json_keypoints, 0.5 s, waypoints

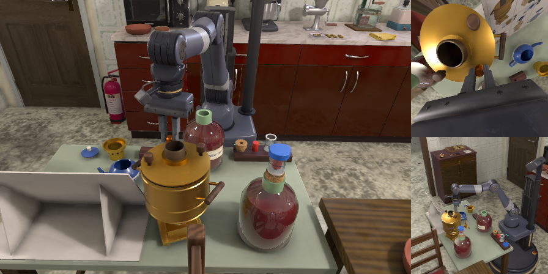R 598 -152 271, 7 -2 -100, -28 -96 0, 20. Base. Camera 1191 -65 672, -83 1 -56, 0 100 1
{"arm": {"points": [590.1, -148.8, 391.1, 603.8, -132.5, 271.3, 592.6, -170.8, 271.4]}, "base": [0.0, 0.0, 0.000]}

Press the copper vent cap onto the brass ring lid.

{"arm": {"points": [589.2, -148.9, 392.1, 600.7, -142.0, 272.4, 595.0, -161.2, 272.4]}}
